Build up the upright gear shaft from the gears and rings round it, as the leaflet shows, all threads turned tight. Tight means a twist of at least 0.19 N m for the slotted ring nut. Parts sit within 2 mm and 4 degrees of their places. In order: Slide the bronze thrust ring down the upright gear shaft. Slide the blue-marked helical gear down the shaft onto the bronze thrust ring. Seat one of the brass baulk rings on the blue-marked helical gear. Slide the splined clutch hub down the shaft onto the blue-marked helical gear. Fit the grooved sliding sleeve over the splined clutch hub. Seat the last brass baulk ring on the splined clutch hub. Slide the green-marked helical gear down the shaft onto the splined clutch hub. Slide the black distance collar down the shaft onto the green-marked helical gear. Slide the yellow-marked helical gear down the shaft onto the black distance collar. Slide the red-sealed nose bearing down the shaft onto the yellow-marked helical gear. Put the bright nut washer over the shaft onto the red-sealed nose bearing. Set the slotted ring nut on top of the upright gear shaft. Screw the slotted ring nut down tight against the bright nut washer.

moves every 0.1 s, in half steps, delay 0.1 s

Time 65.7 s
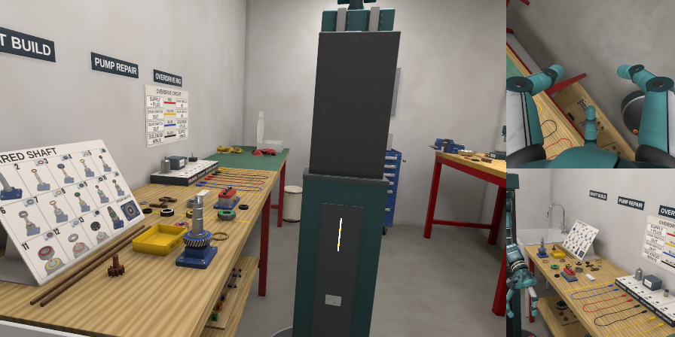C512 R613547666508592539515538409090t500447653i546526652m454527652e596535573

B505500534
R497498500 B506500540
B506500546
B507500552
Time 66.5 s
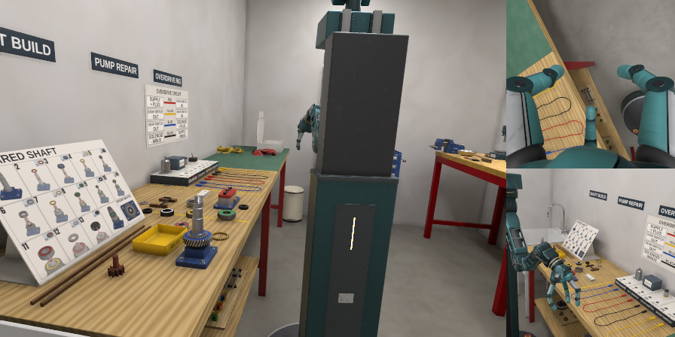C512 R566547675498592540539537416090t500447653i546526652m454527652e573535581

B510500575
B510501578
B511501582
B512501584
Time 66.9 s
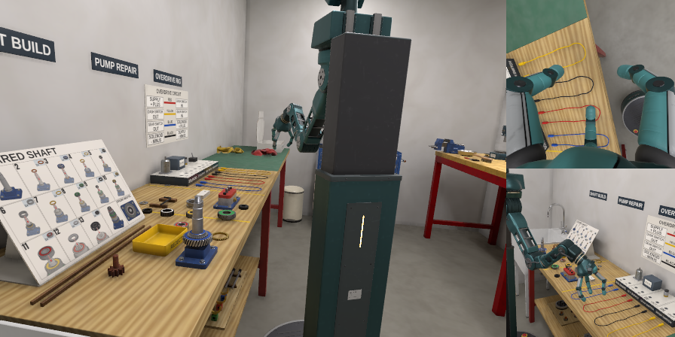C512 R528547673489592538556537426090t500447653i546526652m454527652e555535583

B512501586
B512501588
B512501590
B512501591
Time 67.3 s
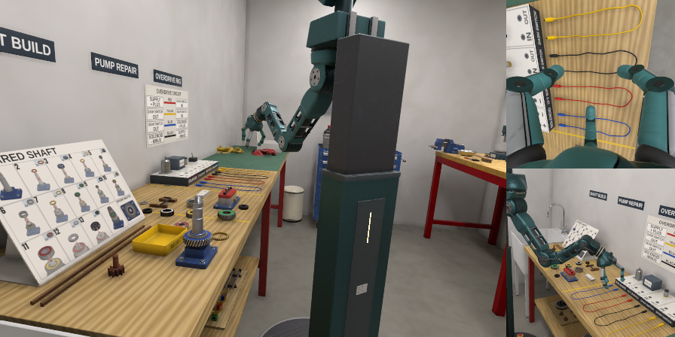C512 R487548661480592534573537442090t500447653i546526652m454527652e535535580

B512501591
B512501591
R499500498 B512501591
B512501589
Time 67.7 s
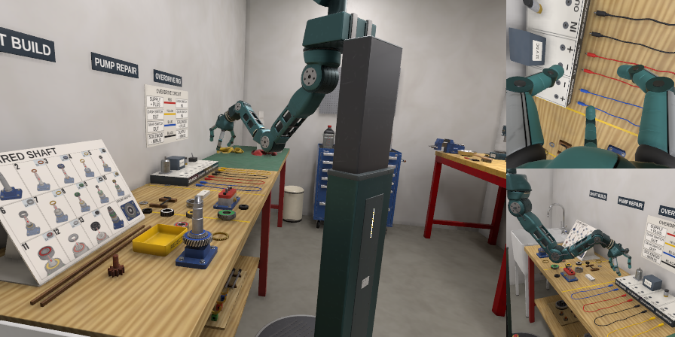C512 R449547638472592528585537463090t500447653i546526652m454527652e516535572

B512501588
B512501585
B511501583
B511501580
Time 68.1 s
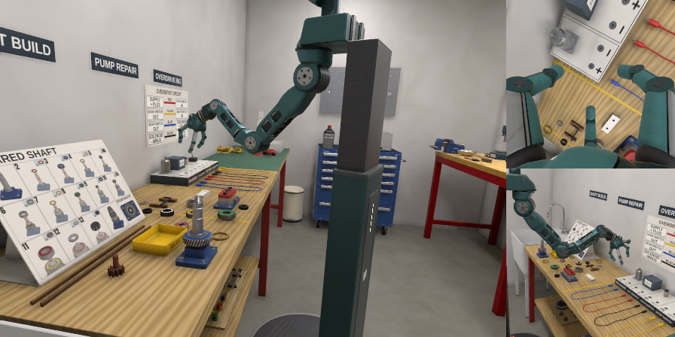C512 R422548611466592521591537482090t500447653i546526652m454527652e503535563

B511501577
R501498502 B510501573
B509501569
B509501564
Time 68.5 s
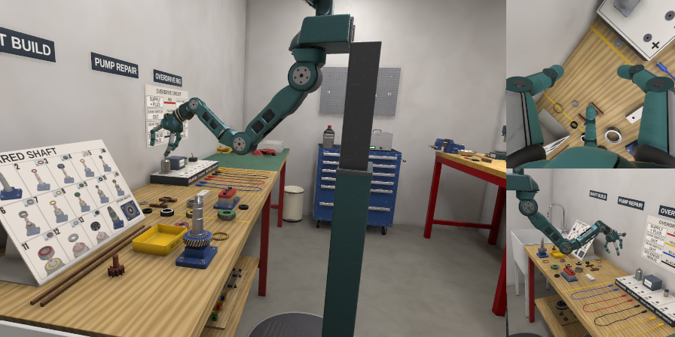C512 R401547578463592513593537503090t500447653i546526652m454527652e491535549

B508501559
B507501554
R501500502 B506500549
B506500542
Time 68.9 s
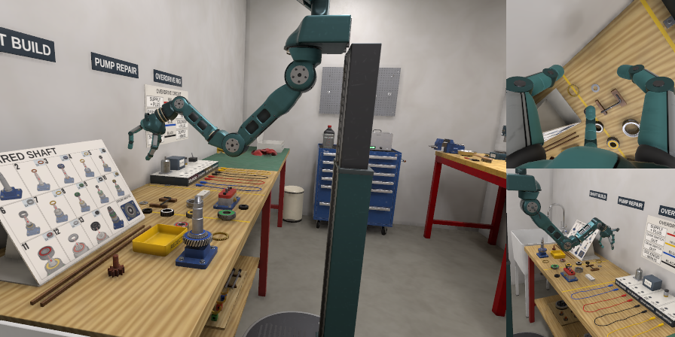C512 R389547547461592506590537521090t500447653i546526652m454527652e483535535

B505500537
B505500531
B504500525
R500500503 B503500519
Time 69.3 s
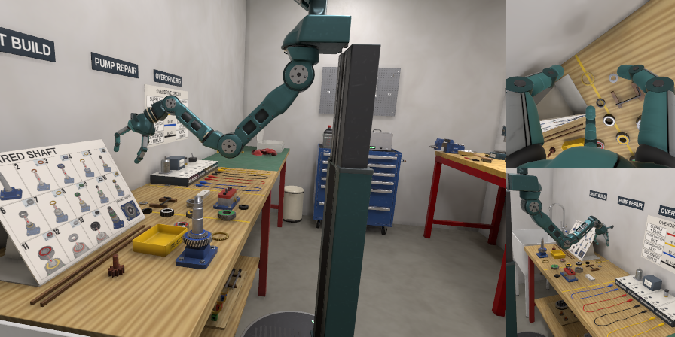C512 R386547531460592502588537529090t500447653i546526652m454527652e481535529

B501500512
B500500506
R501498502
hold
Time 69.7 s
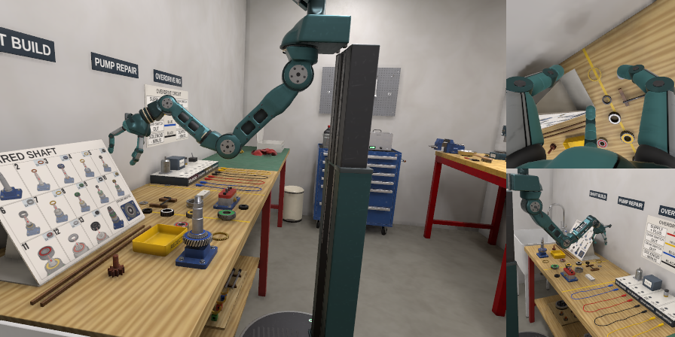C512 R385547525460592501587537533090t500447653i546526652m454527652e480535526

hold
hold
hold
R500508500e500508500
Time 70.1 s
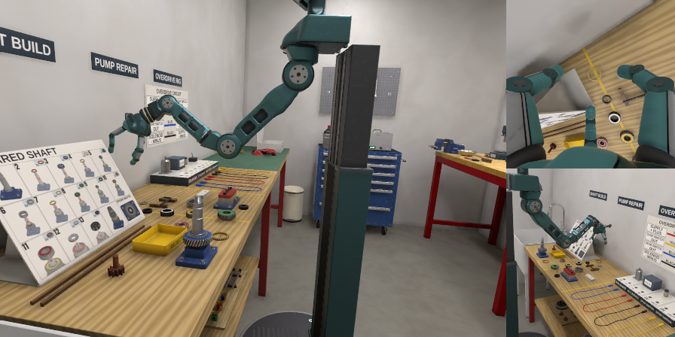C512 R385547525460592501587537533090t500447653i546526652m454527652e480535526

R500522500e500524500
R500540500e500540500
R500550500e502548499
R500550500e503548500
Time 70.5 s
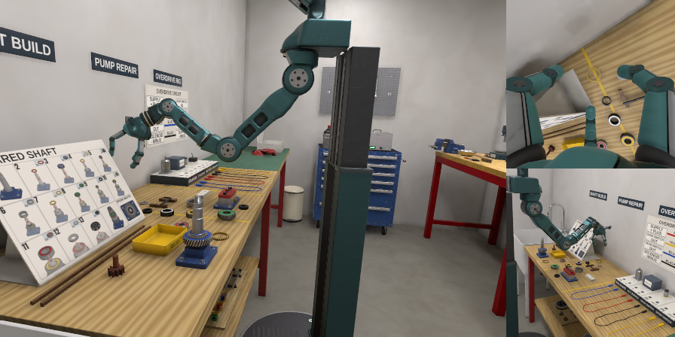C512 R385552525460592501587538533090t500447653i546526652m454527652e480540526

R500542500e500544500
R500526500e497530500
hold
hold
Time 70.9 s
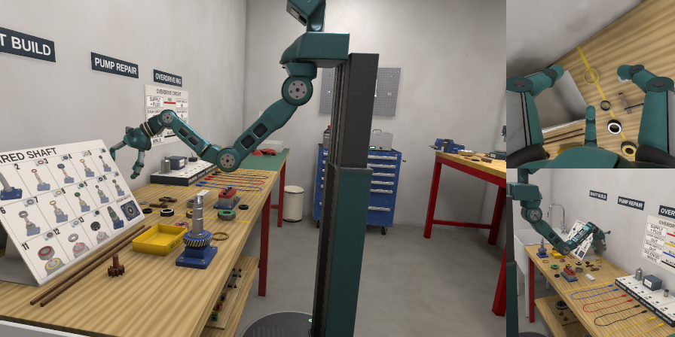C512 R385561525460592501587537533090t500447653i546526652m454527652e480548526

hold
hold
hold
R500506500499504498500
R497516500496508495500
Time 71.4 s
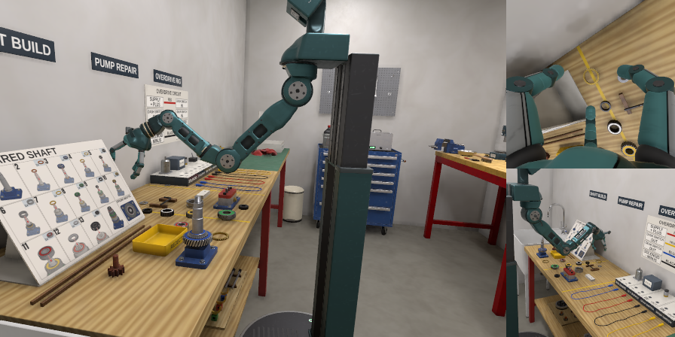C512 R385561525460592501587537532090t500447653i546526652m454527652e480548526

R496546498494514487500
R493574498493520482500
R494578500494518487500
R497560500496512493500
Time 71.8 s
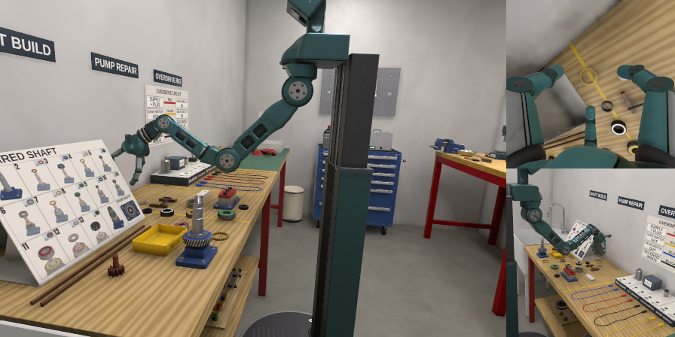C512 R384571525469595501593530521090t500447653i546526652m454527652e479548525

R500532500
hold
hold
hold
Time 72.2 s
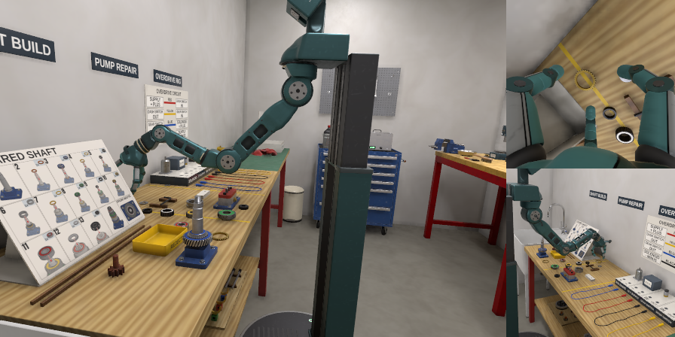C512 R384577525471596501594529517090t500447653i546526652m454527652e480549524

R492514488499500490500t500503500i498499500m503498500
R485526476499500480500t500505500i496497500m505497500
R478538469499500472500
R480546467499500469500t500505500i496497500m504497500
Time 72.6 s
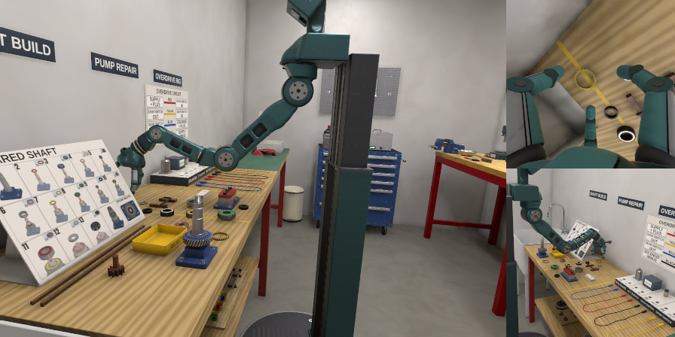C512 R383580522477597500596522517085t500449653i545526652m456525652e476545524

R483546475499500472500t500505500i496498500m504498500
R490542485499500477500t500505500i496497500m504498500
R496538493498500486500t500505500i496497500m504498500
R502532496t500505500i496497500m504498500
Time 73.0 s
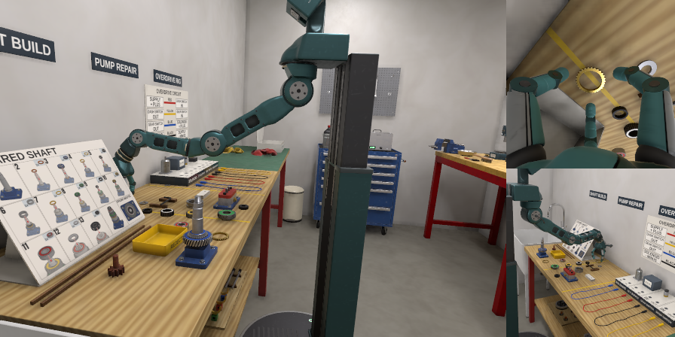C512 R380590517499600500598501517073t500456653i539523653m461522652e463528521

R502520499t500505500i496497500m504498500
Rt500505500i496497500m504498500
Rt500506500i496497500m504498500
Rt500506500i496497500m504498500
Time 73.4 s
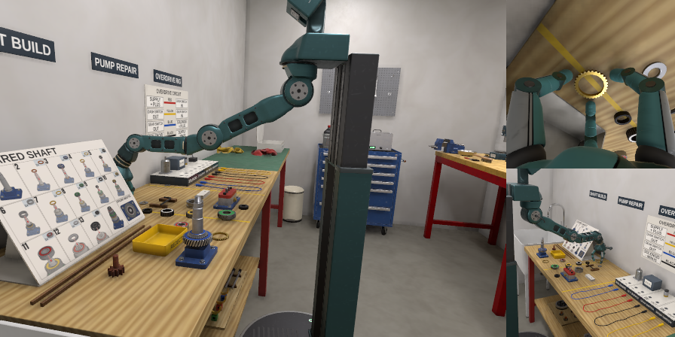C512 R380594517500600499599500517062t500462653i534520653m465520652e463528521

Rt500506500i496497500m504498500
Rt500506500i496497500m504498500
Rt500506500i496497500m504498500
Rt500501500i496497500m500500501
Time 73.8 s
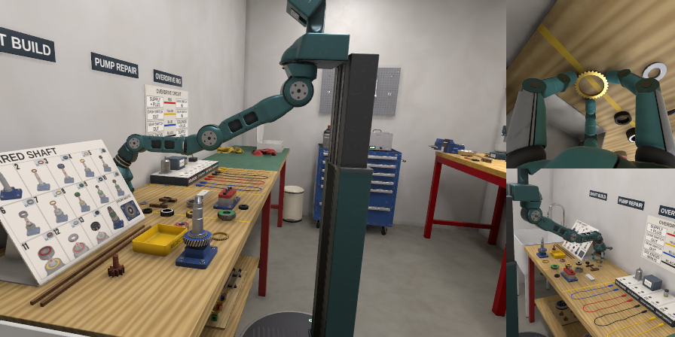C512 R380594517500600499599500517051t500469653i530517653m469518652e463528521

R501502502502500499500t500503499i496498499m503498499
Rt500506497i493496497m508496497
hold
Rt500506498i494497498m508496498
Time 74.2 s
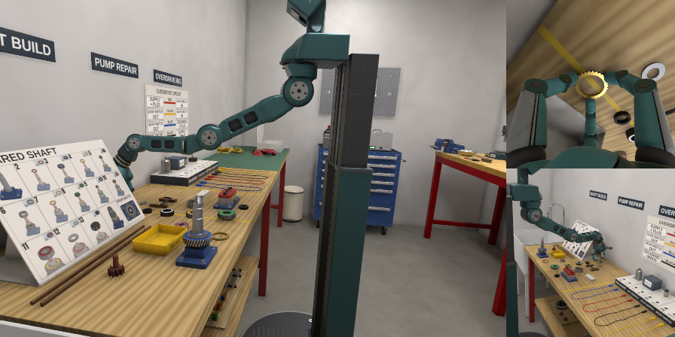C512 R380593517500600500599500517043t500472652i526515651m472516651e463527521

Rt500504500i494497499
Ri493496498m507496498
R502502499t500504499i492496498m508495498
R513492502500500503500t500505498i491495497m509495497
R528478505500500506500i490494496m510494496
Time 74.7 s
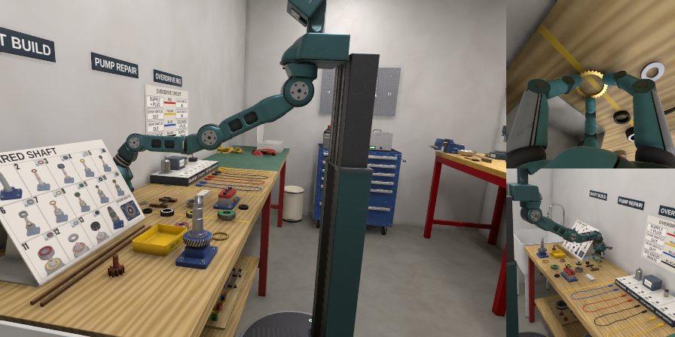C512 R380593517500600500599500517040t500475651i525515652m473516652e464530521

R545472506499498511500t500507498i489494496m512493496
R555472503500496516500t500507497
R562476502500496518500
R568476497500494524500
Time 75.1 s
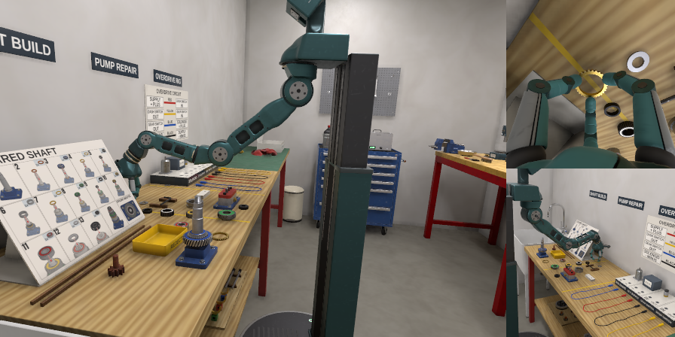C512 R388588518492600500598508519040t500476651i525515652m473515652e475544522

R577476489499490530500m512493495
R585476479501486531500
R588474467501482528500
R583474452500478518500
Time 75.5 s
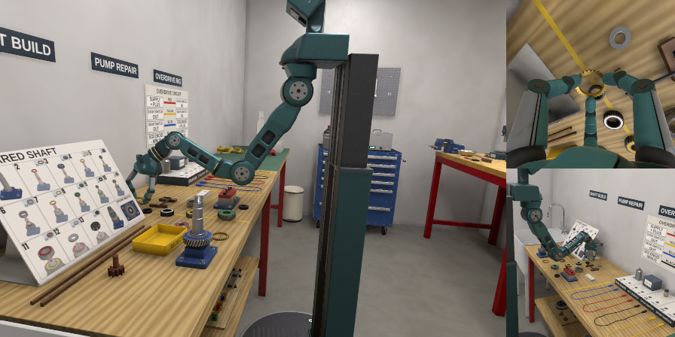C512 R405583515470595498592529526040t500476651i525515652m473515652e501563521

R576476438498474507500
R564480427500470500500
R554484419502468499500
R542488414503468500500
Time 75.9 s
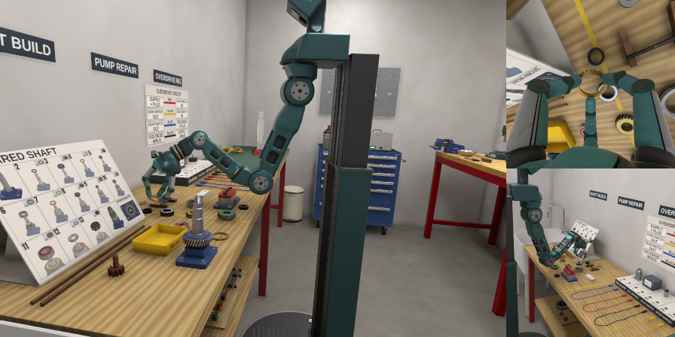C512 R419578504465594493585535540040t500476651i525515652m473515652e509566520

R531492413506470500500
R520498428506476500500
R509504450503484500500
R503506473500492500500
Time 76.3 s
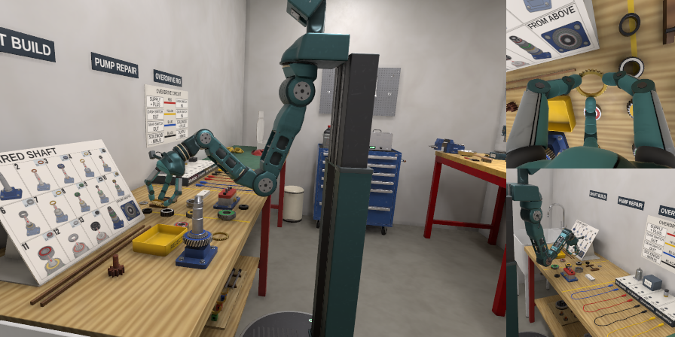C512 R426577487467594489574533558040t500476651i525515652m473515652e511566516

hold
hold
hold
R500496500
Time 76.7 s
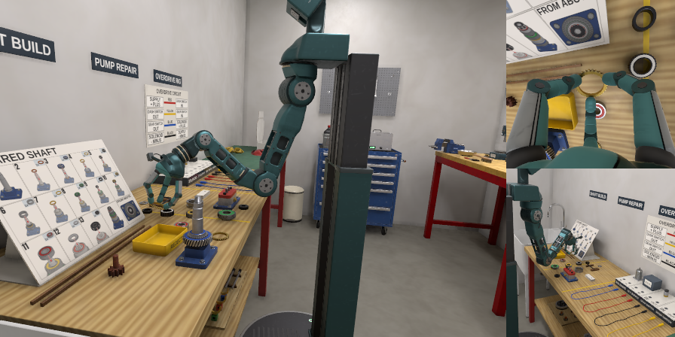C512 R427577484467594488572533561040t500476651i525515652m473515652e511566515

R500486500e500486500
R500470500e500468500
R500454500e499456498
R500444500e493454498
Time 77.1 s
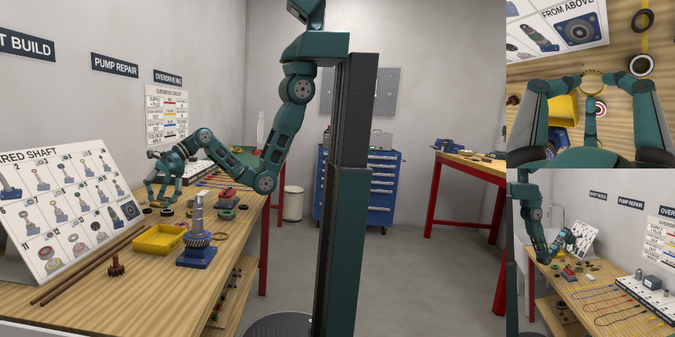C512 R427573484467594488572533561040t500476651i525515652m473515652e511561515

R500446500e493454498
R500454500e497456500
R500460500e503458500
R500460500e500458500
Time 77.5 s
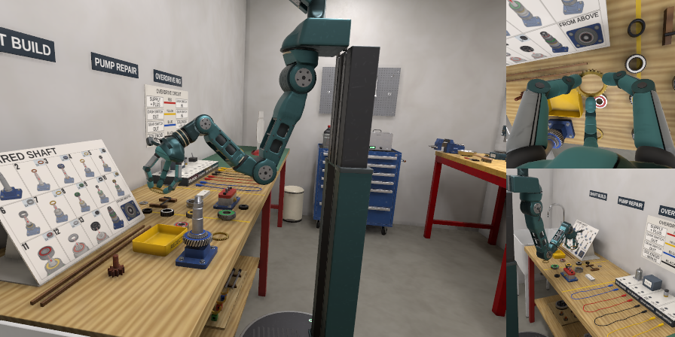C512 R427564484467594488572533561040t500476651i525515652m473515652e510554515

R500464500e503458500
R500476500e507466502
hold
hold
